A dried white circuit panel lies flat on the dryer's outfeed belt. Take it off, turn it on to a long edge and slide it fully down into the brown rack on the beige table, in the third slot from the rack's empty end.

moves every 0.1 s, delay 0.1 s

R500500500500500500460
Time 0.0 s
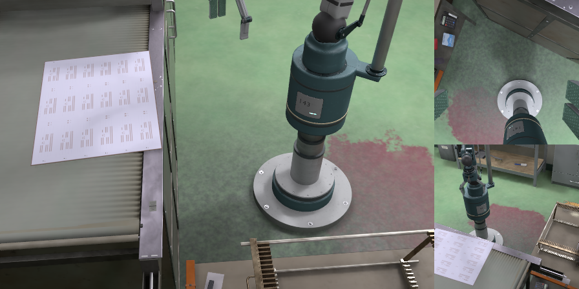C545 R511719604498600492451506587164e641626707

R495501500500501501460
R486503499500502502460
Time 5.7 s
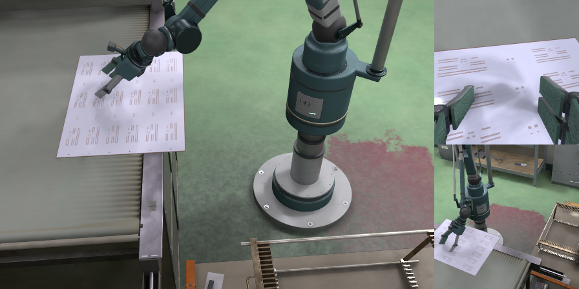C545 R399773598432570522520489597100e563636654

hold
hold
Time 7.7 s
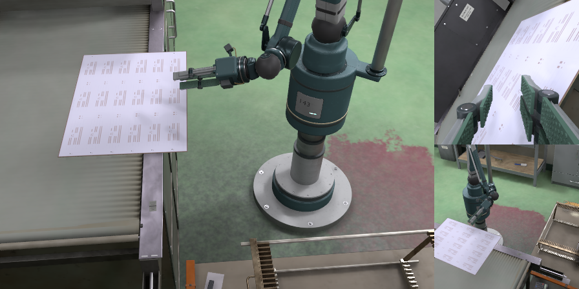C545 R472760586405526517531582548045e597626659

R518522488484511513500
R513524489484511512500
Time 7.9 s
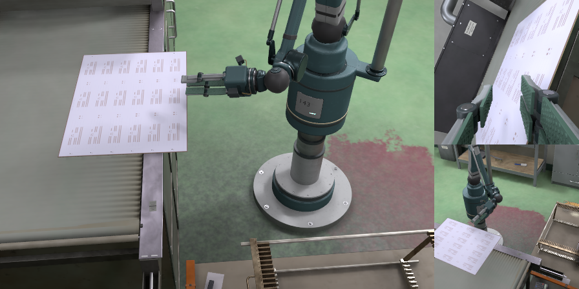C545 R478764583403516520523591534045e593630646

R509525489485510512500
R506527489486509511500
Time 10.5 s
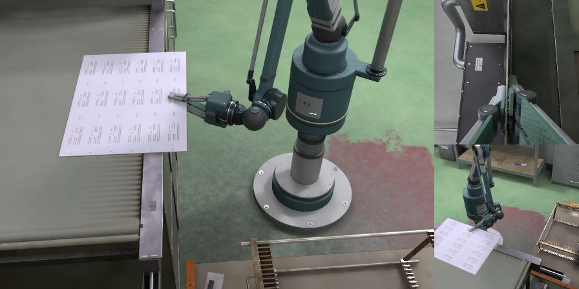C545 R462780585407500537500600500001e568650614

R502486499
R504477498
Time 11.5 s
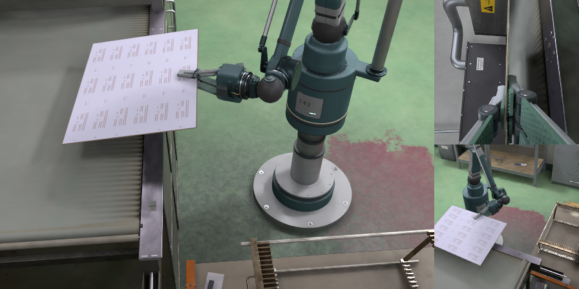C545 R475745574409513540513599498001e593630644

R527461473500501497500
R528464470499501496500
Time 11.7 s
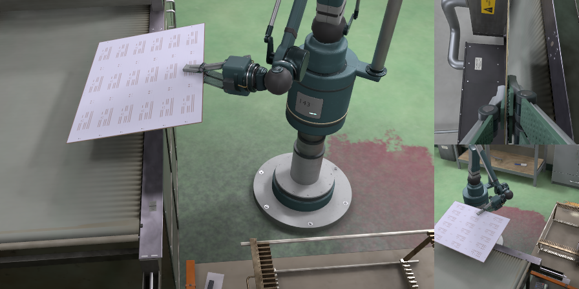C545 R480736569410518541519598497001e598628651

R529466470498502495500
R530468468497503494500
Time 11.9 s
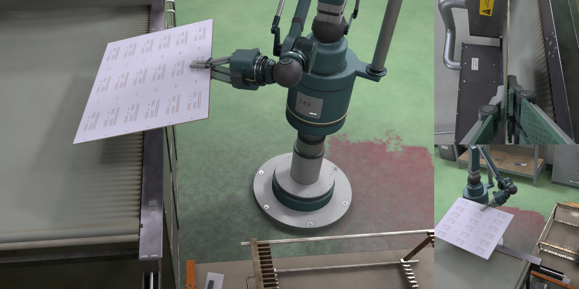C545 R487728562413524542525597496001e602626655

R531470466496503493500
R532473466496504492500
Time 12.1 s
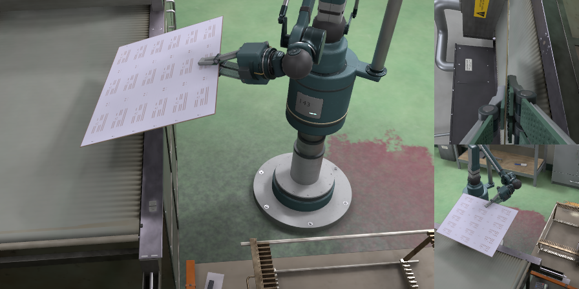C545 R494721556416532544532594492001e604626657

R533476465495505491500
R533479462494506491500
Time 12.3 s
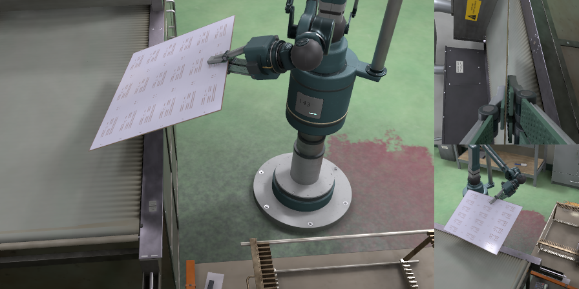C545 R502714549422542546541591487001e605626656

R534481462493507491500
R535484461492507491500
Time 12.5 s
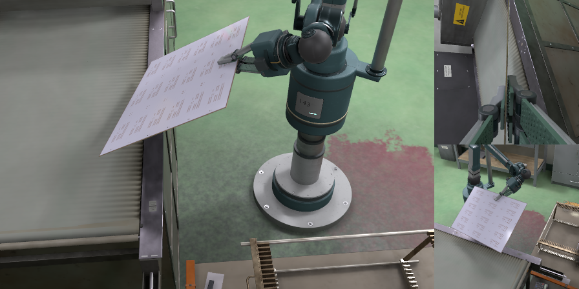C545 R510709541429551548548585481001e605626653

R536486461492508491500
R535489460492510490500
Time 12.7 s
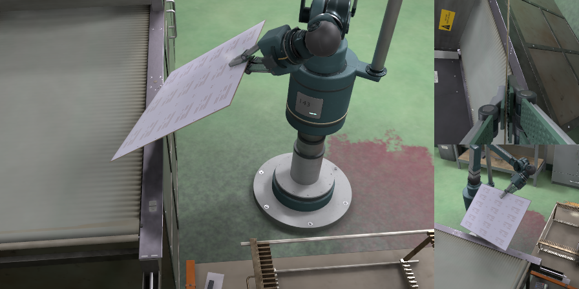C545 R518705533437561549555579472001e605628649

R534492460492511490500
R534495461491511491500
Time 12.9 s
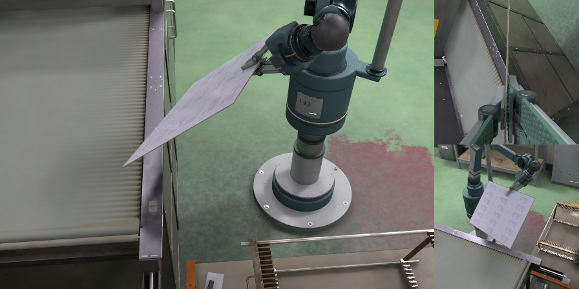C545 R526702524447569550559572463001e604629643

R535497462491511491500
R534499462491511491500
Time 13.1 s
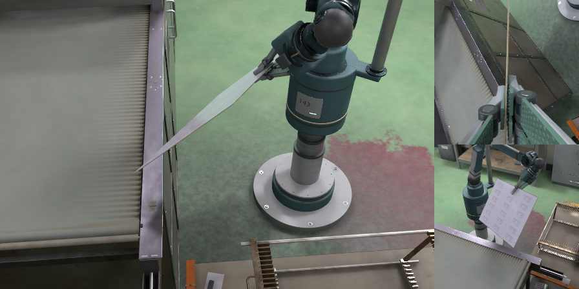C545 R534701516459577549561563453001e603632636

R533500462491512491500
R533502463492513491500
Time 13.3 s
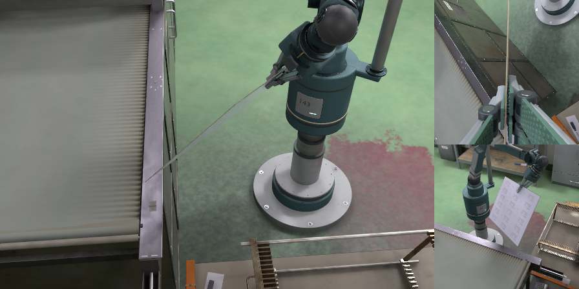C545 R542700508470583547562555443001e602634630

R532504462492513491500
R532505462492514491500
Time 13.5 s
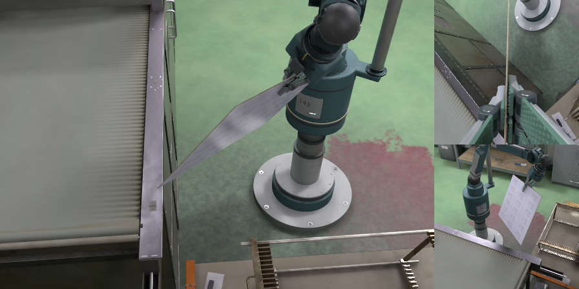C545 R550700500481587545559546434001e600637624

R532505463492514491500
R532506463492514491500
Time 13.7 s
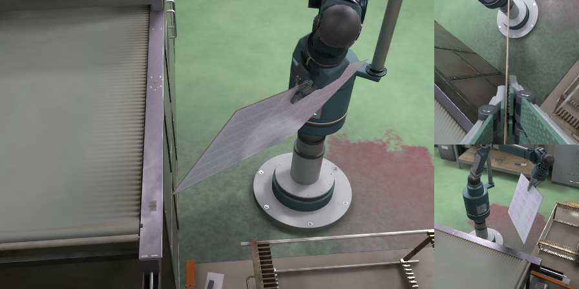C545 R556700494490590542556540428001e599640619

R532507463492515491500
R531508463492515491500
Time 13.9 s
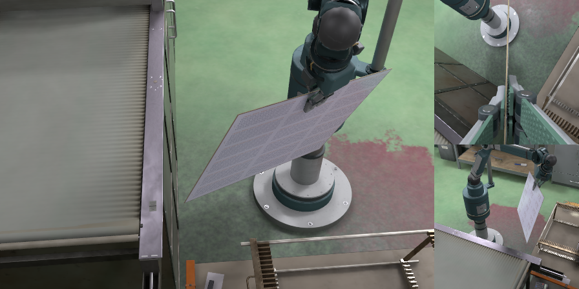C545 R563701487501593538551532420001e598642615

R531509462492515490500
R531509463492515490500
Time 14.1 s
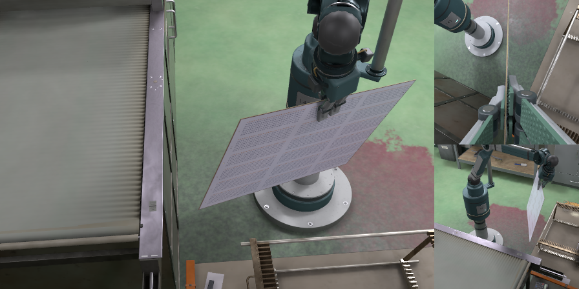C545 R572702477514594531541523412001e597644611

R531509463492515490500
R528508467493514491500
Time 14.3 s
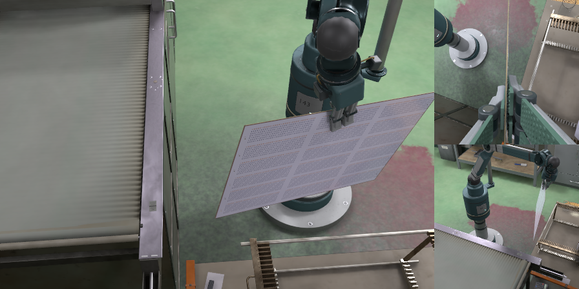C545 R580704469525594524533516407001e597646608

R524509469494513492500
R520508475495510493500
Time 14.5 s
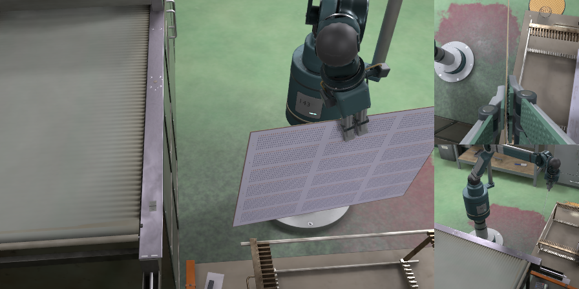C545 R587705462534592517524509403001e596647607

R516507479495508494500
R511505485496506496500
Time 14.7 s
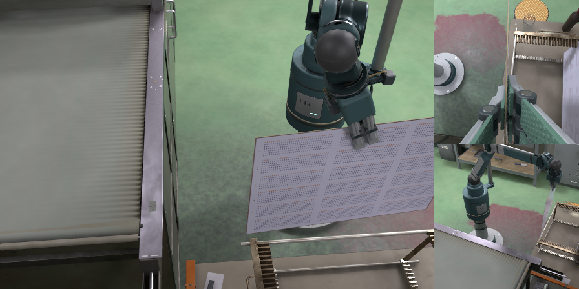C545 R592706457540591512516505402001e596648606

R507505489497505498500
R503504494499503499500
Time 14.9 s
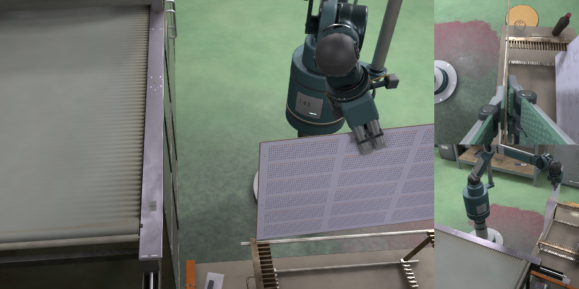C545 R595707454544589508512502401001e596648606

R501502497
hold
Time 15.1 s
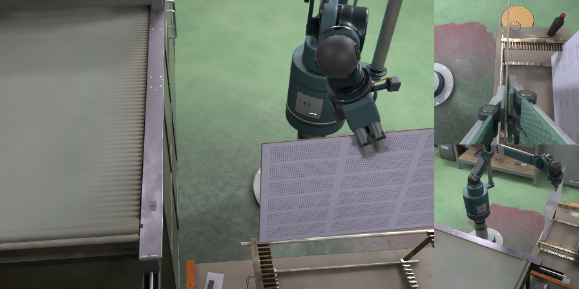C545 R596708453545589506510501401001e597648606

hold
hold
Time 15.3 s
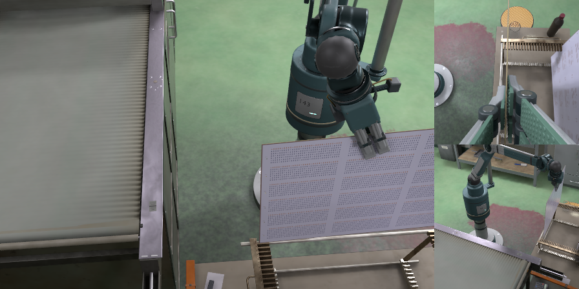C545 R596708452545589506510501400001e597648606

R502508495500501499500
R504516491500501498500
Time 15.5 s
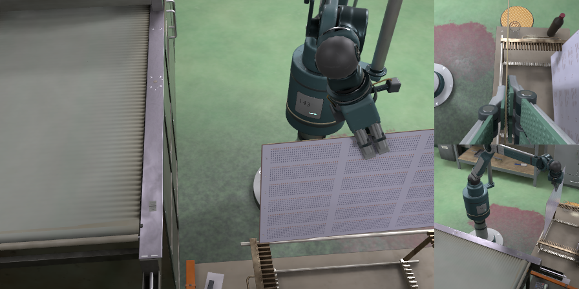C545 R596709452545589505509501400001e597648606

R503519492
R500516498
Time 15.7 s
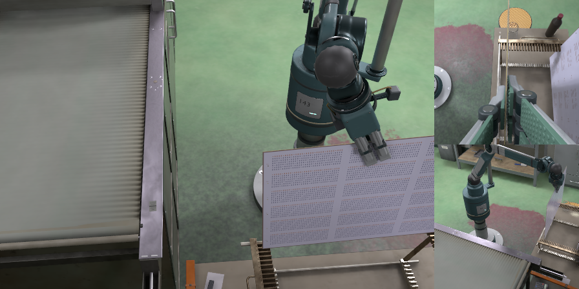C545 R597713450547588505509501400001e596649605

R499513500
R498512500
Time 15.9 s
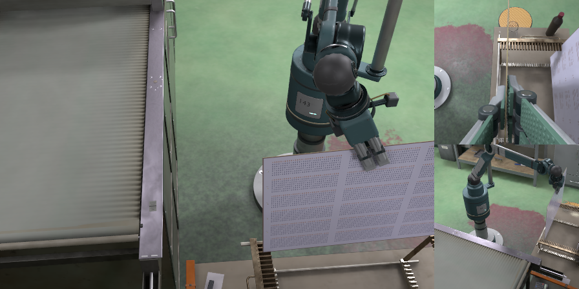C545 R597717450547588505509501400001e596649604

R498510500500500501500
R497507499
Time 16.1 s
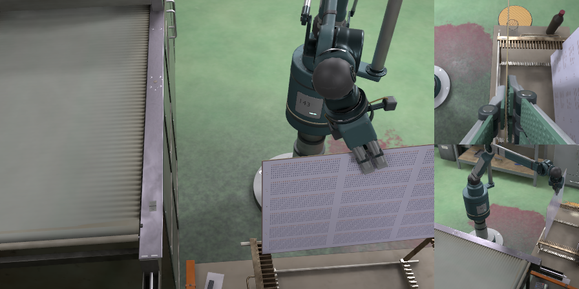C545 R596720450546588505509501400001e596649604

R499506500500500501500
R502507500500500502500
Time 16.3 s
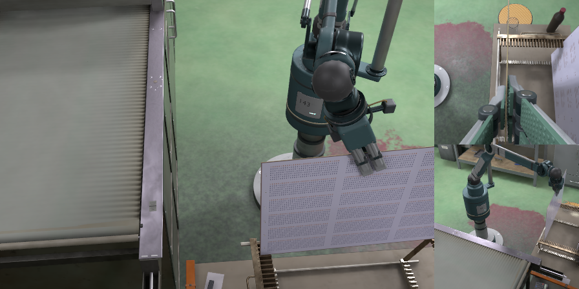C545 R596721450546589505509501400001e596649604

R506509501
R507511501500500502500
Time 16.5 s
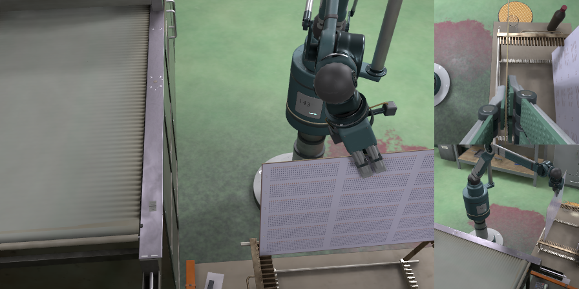C545 R597723450544590505509501400001e597649604

R507513500500500502500
R507512500
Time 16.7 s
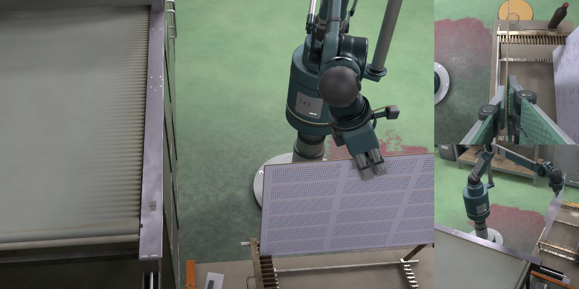C545 R598726450543590505508501400001e598649605

R504510500
R502506501500500500500
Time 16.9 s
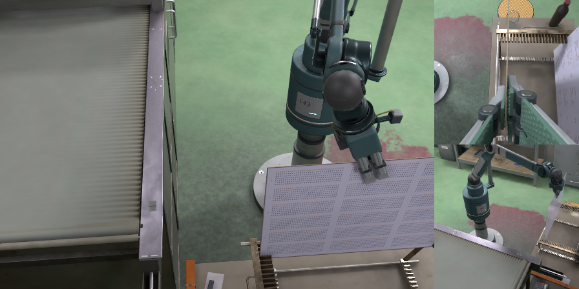C545 R600728450542591505508501400001e599648605

hold
R500500500
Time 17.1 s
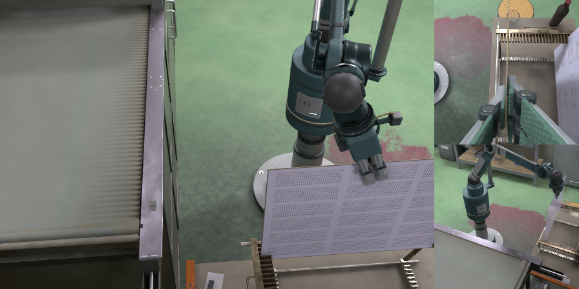C545 R600730450542591505508501400001e599648605

hold
hold
R500508501
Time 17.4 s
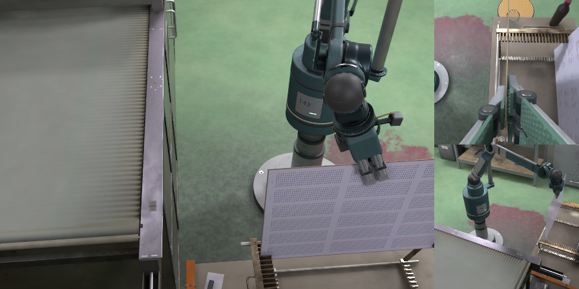C545 R600730450542591505508501400001e599648605

R500519501
R500531500
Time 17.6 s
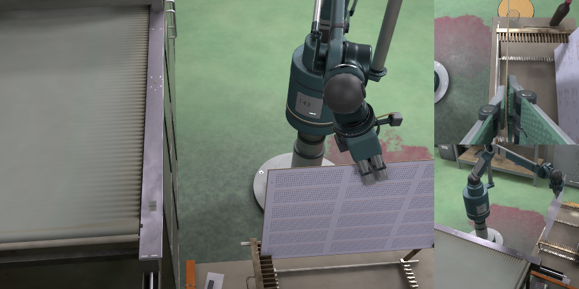C545 R600731450542591505508501400001e599648605

R499539500
R499545500
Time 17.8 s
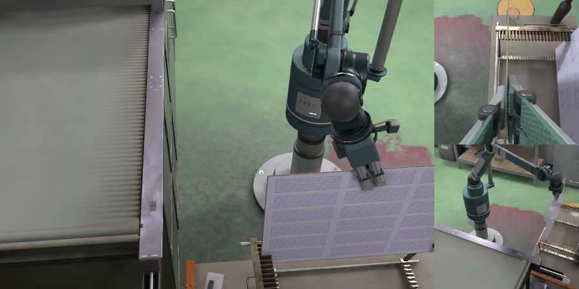C545 R600738450542590505508501400001e599649604

R500545500
R500540500
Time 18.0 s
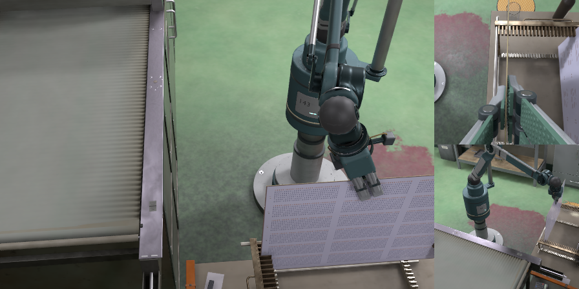C545 R600749450542590504508501400001e598650602

R499534500500499501500
R499525500
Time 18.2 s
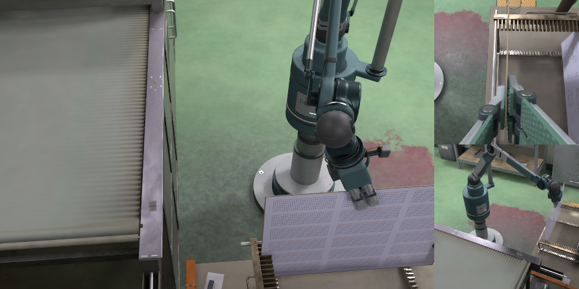C545 R600758450543590505508501400001e598651600

R500518500
R500511500
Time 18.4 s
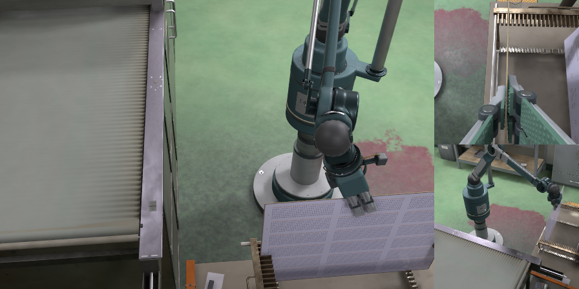C545 R600765450542591505509501400001e598653599

R500506500
R499503500
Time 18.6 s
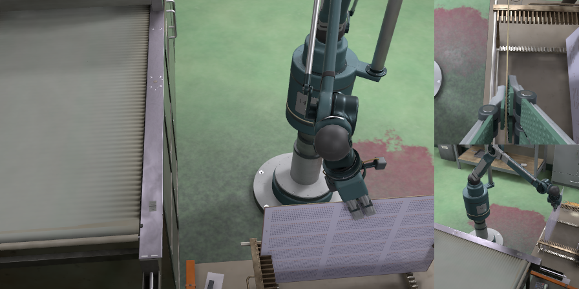C545 R600767450542591505509501400001e598653598

hold
hold
hold
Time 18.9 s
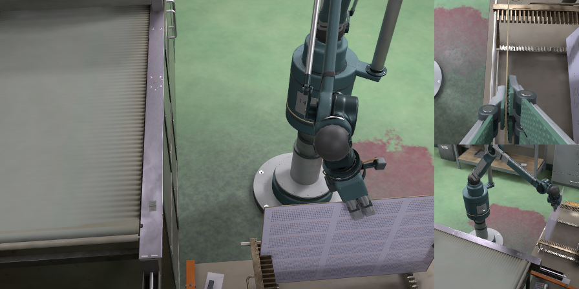C545 R600768450542591505509501400001e597653598

R500500500
hold
R500500500
hold
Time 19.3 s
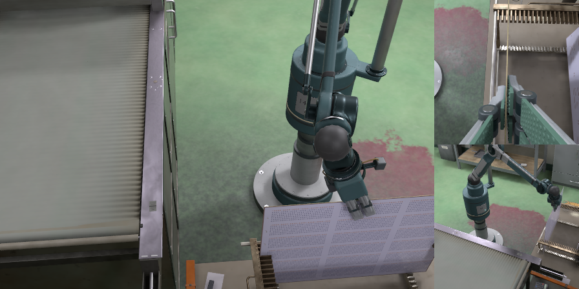C545 R600768450542591505509501400001e597653598

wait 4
R500500500500500500534
hold
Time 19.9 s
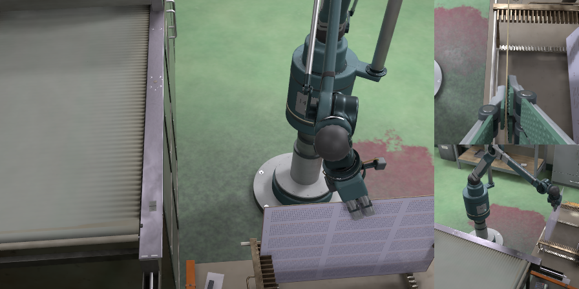C545 R600768450542591505509501400001e597653598

hold
hold
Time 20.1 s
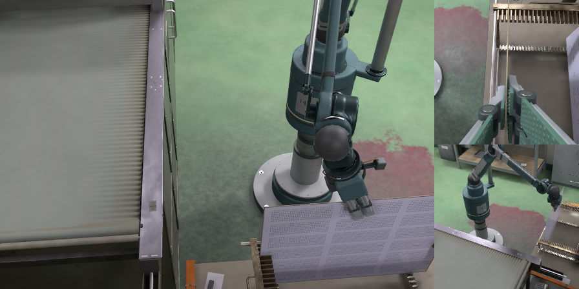C545 R600768450542591505509501400008e597653598

hold
hold
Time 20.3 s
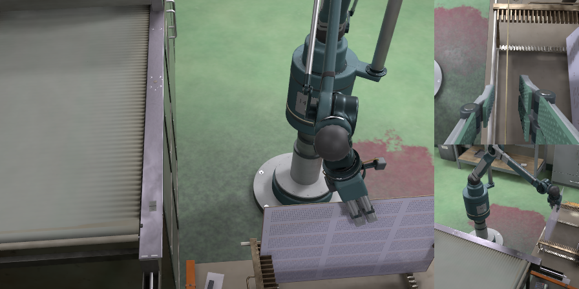C545 R600768450542591505509501400040e597653598

R500499500
R499493500
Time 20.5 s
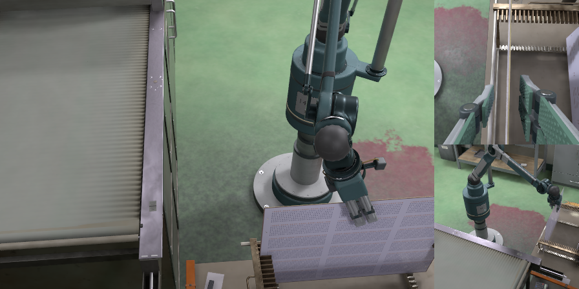C545 R600768450542591505509501400040e597653598

R496483500
R493468499
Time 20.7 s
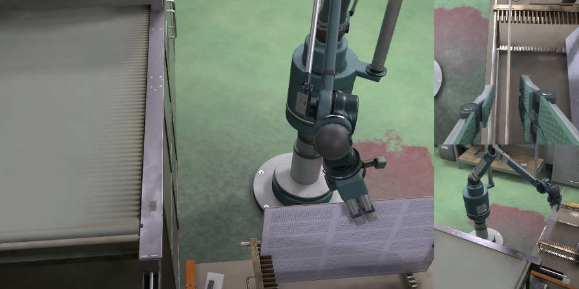C545 R600765450542591505509501400040e597653598

R490457499
R490453499
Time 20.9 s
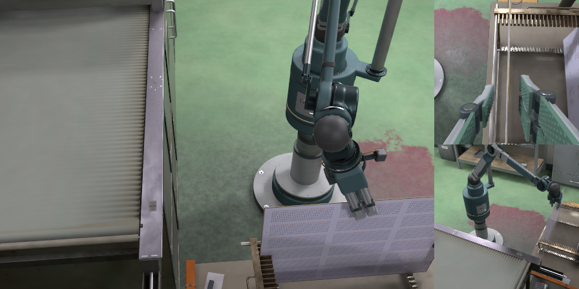C545 R598760450541591505509501400040e597652600

R490456499
R493465499
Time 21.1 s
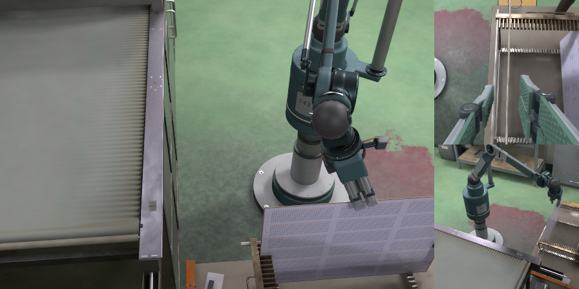C545 R596749450541591505509501400040e597651601

R495476500
R499489499
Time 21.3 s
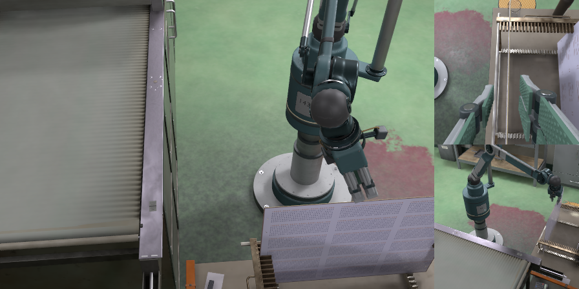C545 R594740450541591505509502400040e596650602

hold
hold
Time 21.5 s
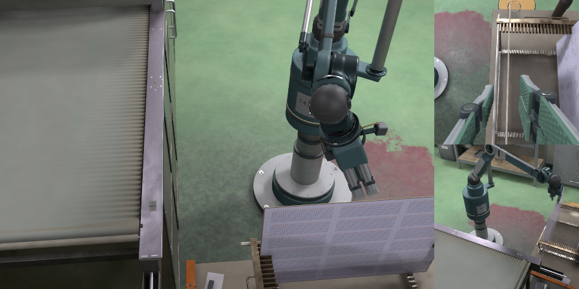C545 R593737449541591505509501400040e596650603

hold
R500500500
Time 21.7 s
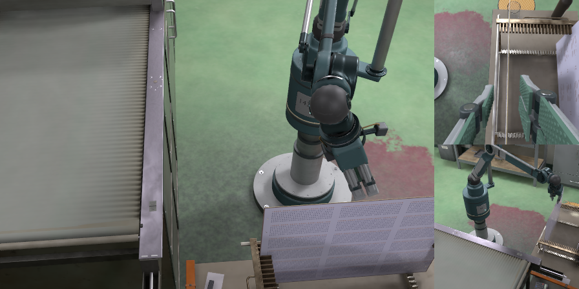C545 R593738449541591505509501400040e596650603

hold
hold
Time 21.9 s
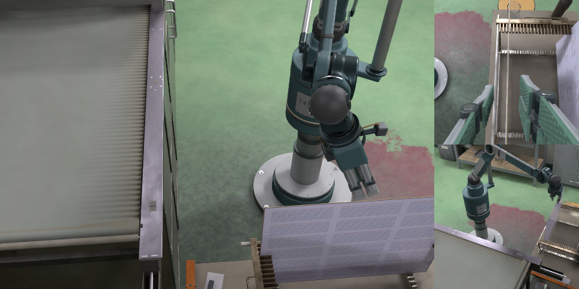C545 R594738449542591505509501400040e596650603

hold
hold
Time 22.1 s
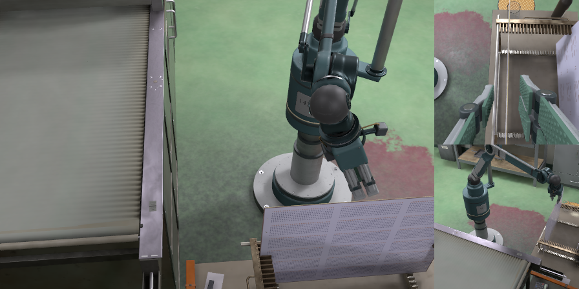C545 R594738449542591505509501400040e596650603

hold
hold
